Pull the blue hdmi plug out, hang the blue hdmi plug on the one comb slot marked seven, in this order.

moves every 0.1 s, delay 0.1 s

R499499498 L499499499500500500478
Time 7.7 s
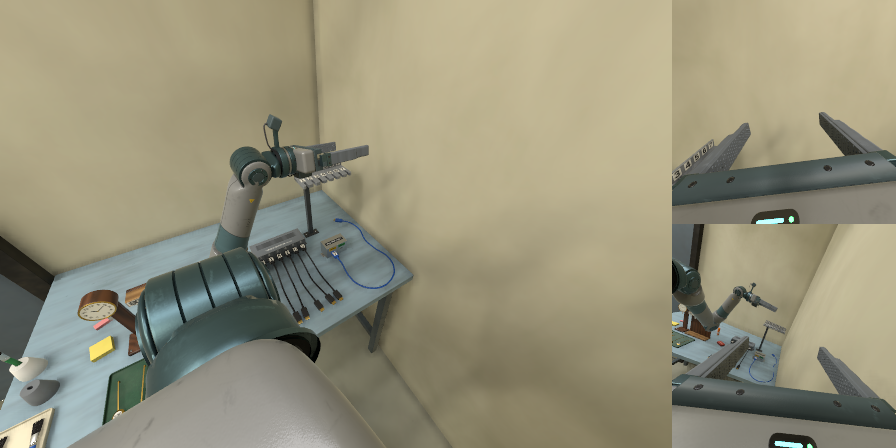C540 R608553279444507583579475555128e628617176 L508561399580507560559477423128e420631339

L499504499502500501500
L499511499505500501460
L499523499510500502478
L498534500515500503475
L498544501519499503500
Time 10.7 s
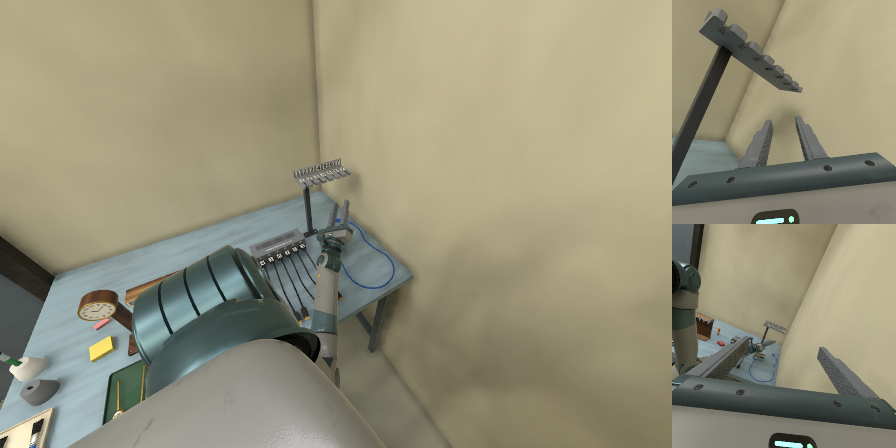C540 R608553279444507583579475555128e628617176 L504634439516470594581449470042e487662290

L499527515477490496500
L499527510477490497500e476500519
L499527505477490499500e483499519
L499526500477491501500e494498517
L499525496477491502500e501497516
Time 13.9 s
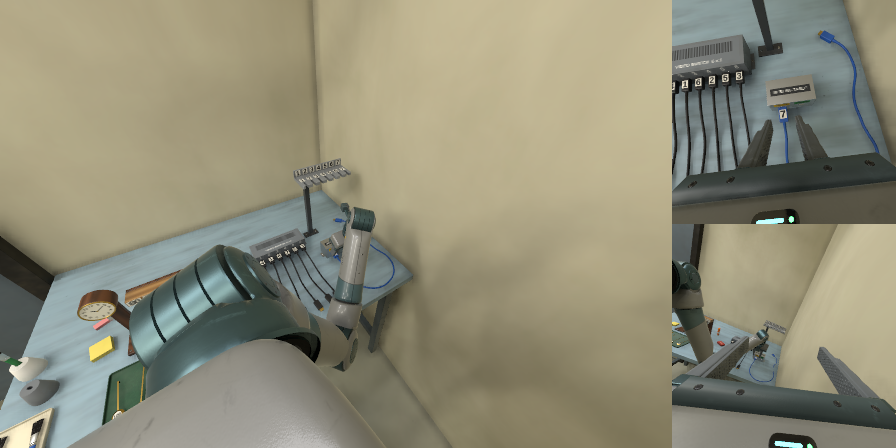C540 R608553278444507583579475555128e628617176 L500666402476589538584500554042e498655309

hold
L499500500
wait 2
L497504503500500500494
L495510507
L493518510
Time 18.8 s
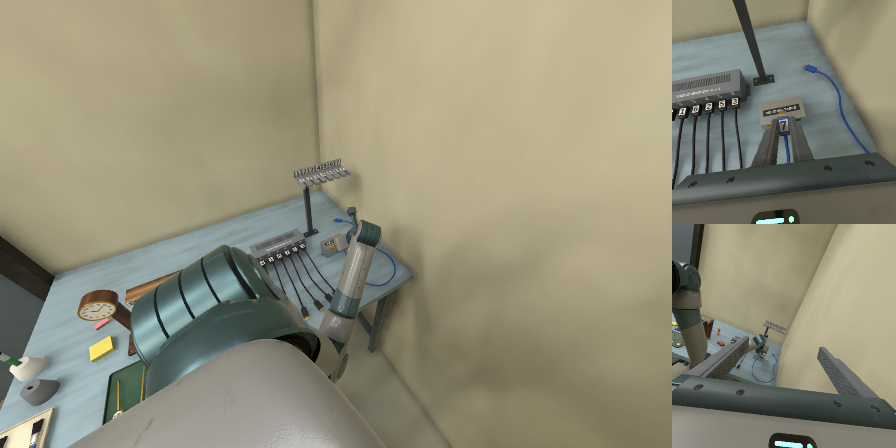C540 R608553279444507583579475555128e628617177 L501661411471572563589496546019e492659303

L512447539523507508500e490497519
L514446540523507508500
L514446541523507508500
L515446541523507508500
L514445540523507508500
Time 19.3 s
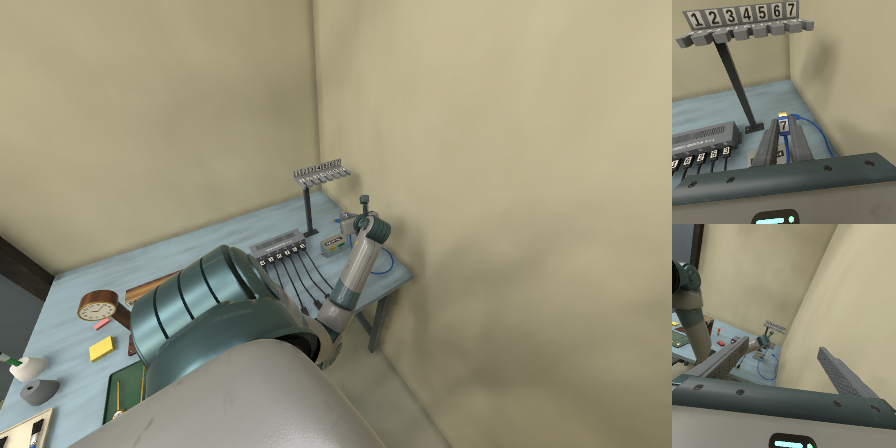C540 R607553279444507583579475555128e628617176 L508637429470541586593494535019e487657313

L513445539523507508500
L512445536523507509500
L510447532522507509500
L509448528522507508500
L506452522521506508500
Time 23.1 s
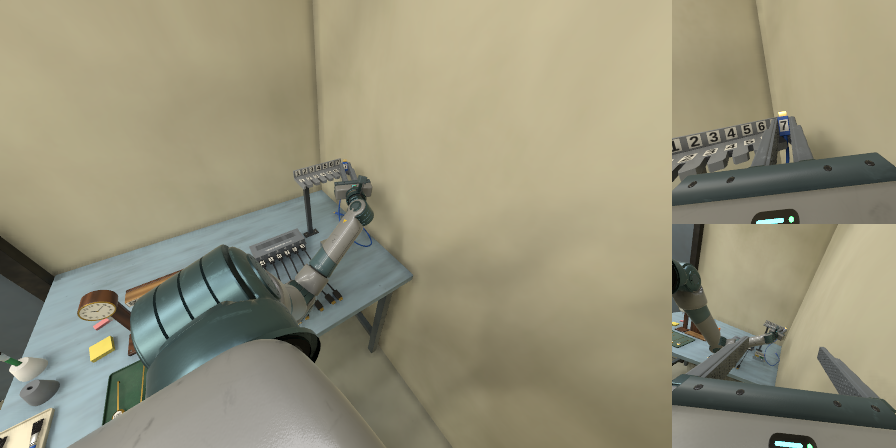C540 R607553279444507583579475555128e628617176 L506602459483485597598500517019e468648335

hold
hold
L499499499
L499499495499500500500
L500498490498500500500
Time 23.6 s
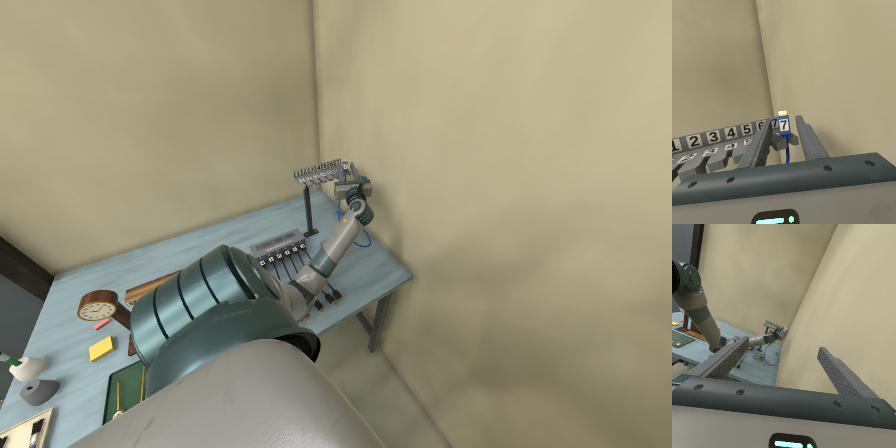C540 R607553279444507583579475555128e628617176 L506603460483486597598500517044e468648335

L503497478496500499500
L505496466493500498500
L507496454489500498500
L508496447487500498500
L508497450488500498500
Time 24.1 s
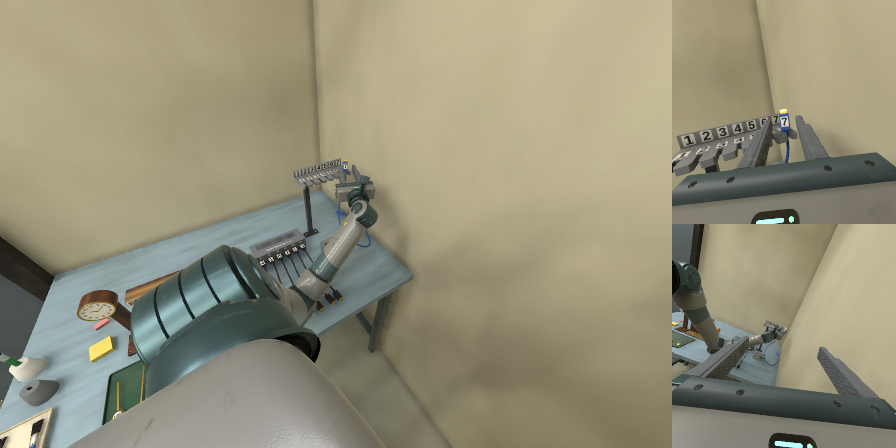C540 R607553278444507583579475555128e628617176 L508602450483493598598500517044e469650331

L506498459490500498500
L504499473
L501499486
L500499494498499500500
L499499498
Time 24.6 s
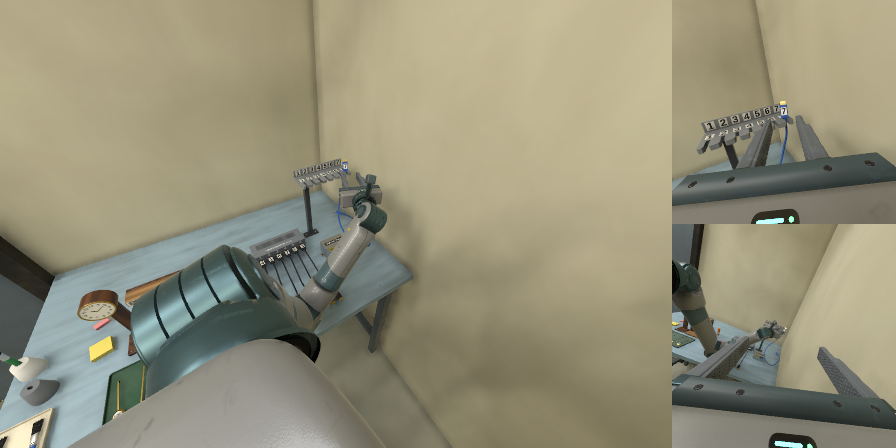C540 R608553279444507583579475555128e628617176 L511601435483506598599500517044e474653326

hold
L499499499500500500500
hold
hold
hold
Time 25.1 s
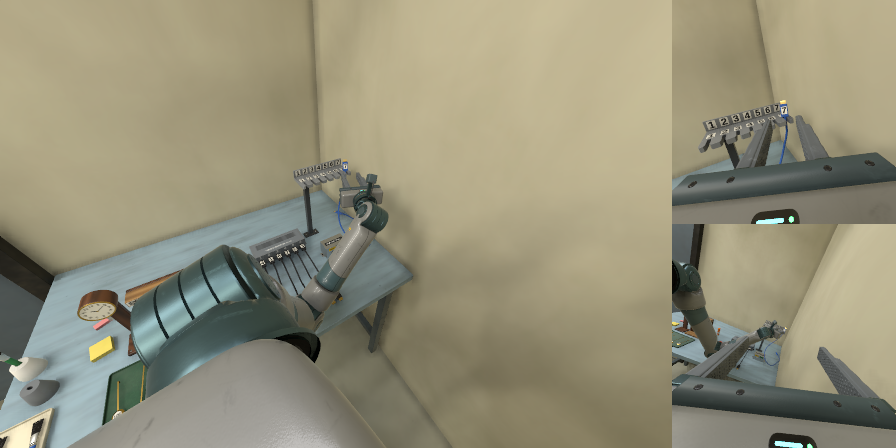C540 R607553279444507583579475555128e628617176 L511601435482507598598500518044e475653326

L499499500
hold
hold
hold
hold
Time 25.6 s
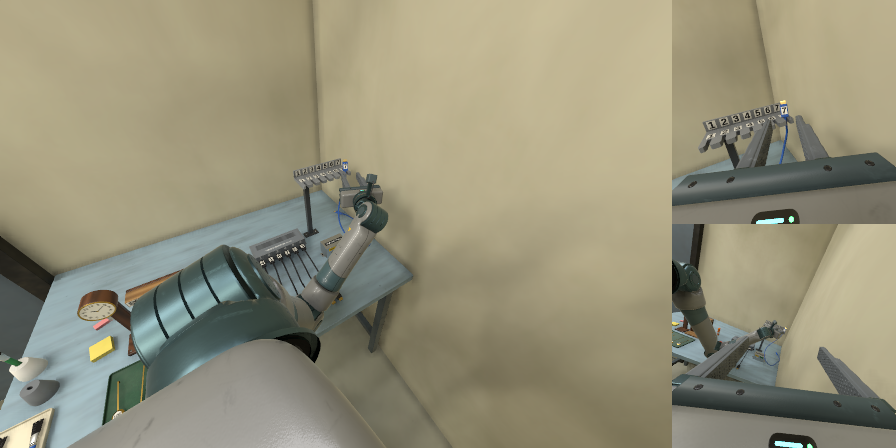C540 R607553279444507583579475555128e628617176 L511601435482507598598500518044e475653326

done
